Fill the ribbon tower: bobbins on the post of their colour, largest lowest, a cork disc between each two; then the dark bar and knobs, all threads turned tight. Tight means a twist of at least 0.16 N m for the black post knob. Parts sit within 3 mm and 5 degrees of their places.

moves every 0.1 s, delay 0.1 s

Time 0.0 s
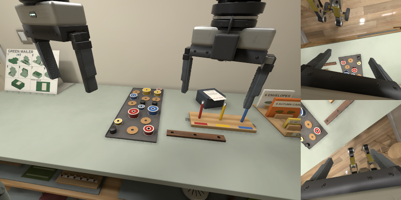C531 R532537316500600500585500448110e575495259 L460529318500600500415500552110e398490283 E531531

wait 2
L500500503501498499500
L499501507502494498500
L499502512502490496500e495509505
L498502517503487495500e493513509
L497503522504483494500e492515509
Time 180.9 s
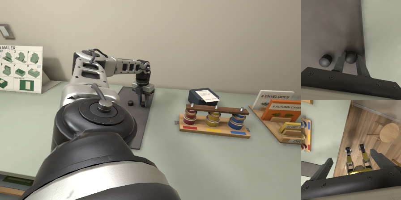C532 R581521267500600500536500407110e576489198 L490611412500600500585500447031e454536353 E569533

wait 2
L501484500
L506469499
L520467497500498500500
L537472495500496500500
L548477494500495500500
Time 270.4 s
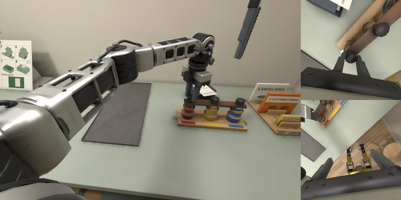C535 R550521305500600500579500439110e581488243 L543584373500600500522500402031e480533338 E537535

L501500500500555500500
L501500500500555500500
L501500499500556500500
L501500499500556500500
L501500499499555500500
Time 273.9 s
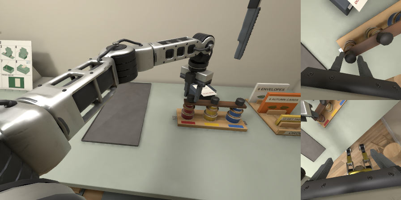C535 R550521305500600500579500439110e581488243 L543584373500600500578500437040e480533338 E537535

L500501500500445500500
L500500500500445500500
L500499500500445500500
L499500500500445500500
L500500500500444500500
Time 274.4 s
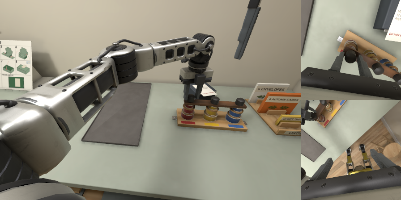C535 R550521305500600500579500439110e581488243 L543584373500600500594500535040e480533338 E537535

L500500500500444500500
L500500500500445500500
L500500500500445500500
L500500500500445500500
L500500500500449500483
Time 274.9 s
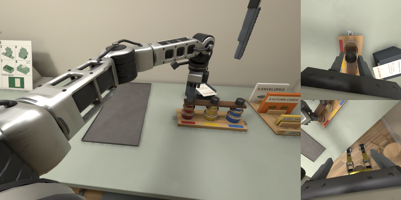C535 R550521305500600500579500439110e581488243 L543584373500600500516500599040e480533338 E537535

L500500500500468500500
L500500500499493500500
L500500500499522500500
L500500500500544500500
L500500500500553500500
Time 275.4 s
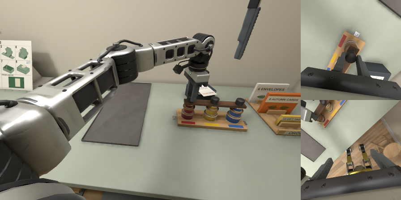C535 R550521305500600500579500439110e581488243 L543584373500600500502500600031e480533338 E537535

L500500500500555500500
L500500500500556500500
L500500500500556500500
L500500500500555500500
L500500500500555500500
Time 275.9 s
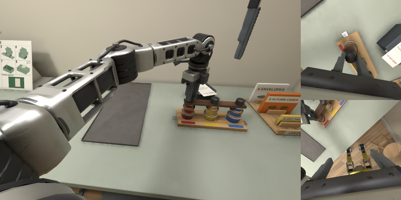C535 R550521305500600500579500439110e581488243 L543584373500600500587500549031e480533338 E537535

L500500500500555500500
L500500500500555500500
L500500500500556500500
L501500500500556500500
L501500500500555500500
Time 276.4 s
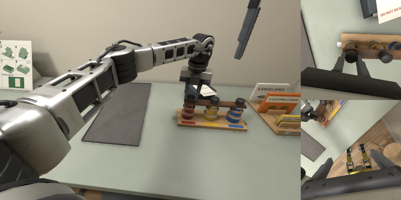C535 R550521305500600500579500439110e581488243 L543584373500600500586500450031e480533338 E537535

L501500500500555500500
L501500500500556500500
L501500500500556500500
L501500500500555500500
L501500500500555500500
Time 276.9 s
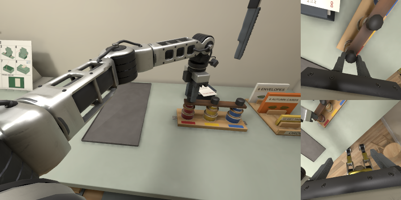C535 R550521305500600500579500439110e581488243 L543584373500600500500500400031e480533338 E537535

L501500500500556500500
L501500499500556500500
L501500499500555500500
L501500499500555500500
L501500499500556500500
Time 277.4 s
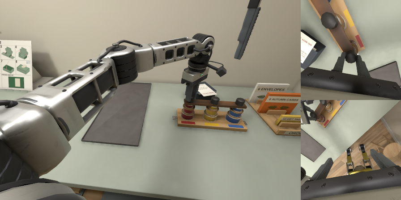C535 R550521305500600500579500439110e581488243 L543584373500600500414500449031e480533338 E537535

L501500499500556500500
L501500499500555500500
L501500499500555500500
L500500499500556500500
L500500499500552500500
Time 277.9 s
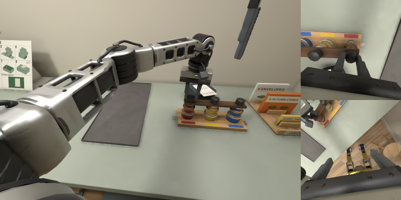C535 R550521305500600500579500439110e581488243 L543584373500600500413500549031e480533338 E537535

L500500499499532500500
L500500499499512500500
L500500499500502500500
hold
hold
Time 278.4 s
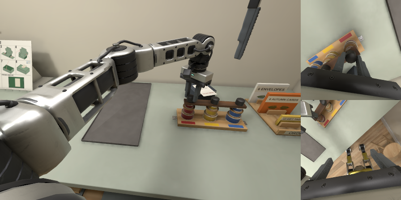C535 R550521305500600500579500439110e581488243 L543584373500600501439500579031e480533338 E537535

L500500499500499500510
L500500499499495500508
L500500500500476500500
L500500501500456500500
L499500501500447500500
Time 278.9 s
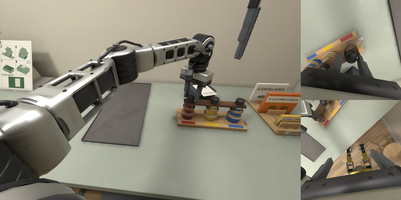C535 R550521305500600500579500439110e581488243 L543584373500600500421500562039e480533338 E537535

L500500500500445500500
L500500500500444500500
L500500500500444500500
L500500500500445500500
L500500500500445500500
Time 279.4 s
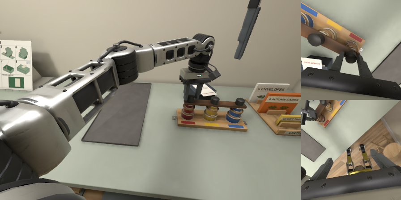C535 R550521305500600500579500439110e581488243 L543584373500600500407500463039e480533338 E537535

L500500500500445500500
L500500500500445500500
L500500500500444500500
L500500500500444500500
L500500500500445500500e499497500
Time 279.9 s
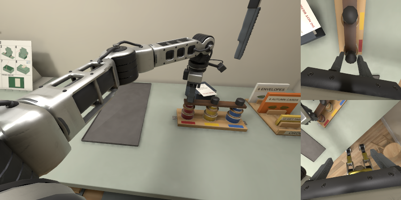C535 R550521305500600500579500439110e581488243 L543584373500600500485500401039e480534338 E537535

L500500500500445500500
L500500500501445500500
L500500500500445500500
L500500500500444500500
L500500500500444500500
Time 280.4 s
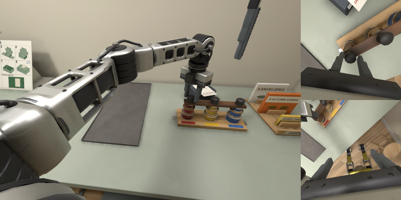C535 R550521305500600500579500439110e581488243 L543584373500600500578500437039e480533338 E537535

L500500500500445500500
L499500500500445500500
L500500500500445500500
L500500500500445500500
L500500500500444500500
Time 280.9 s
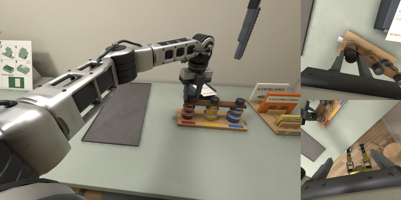C535 R550521305500600500579500439110e581488243 L543584373500600500593500535039e480533338 E537535

L500500500500444500500
L500500500500445500500
L500500500499445500500
L500500500499445500500
L500500500500449500483
